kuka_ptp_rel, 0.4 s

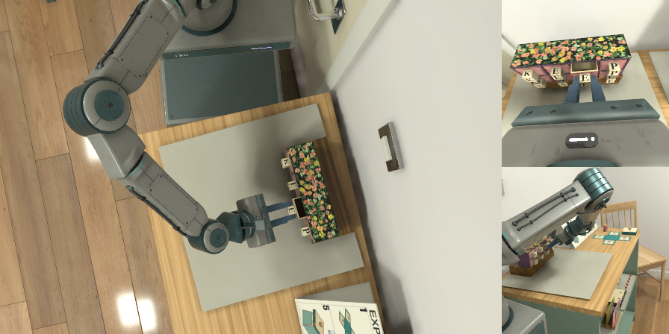R joints 38 64 55 94 7 50 74, 579 156 908, -15 80 -58, 98 18 0, 20. Torso joints 514. Camera 559 80 2214, -7 0 -100, 9 100 -1

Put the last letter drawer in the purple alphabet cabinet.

PTP_REL {A1 -1.35, A2 -0.26, A3 0.07, A4 0.88, A5 0.68, A6 -1.97, A7 0.58}
GRIP(18.4)
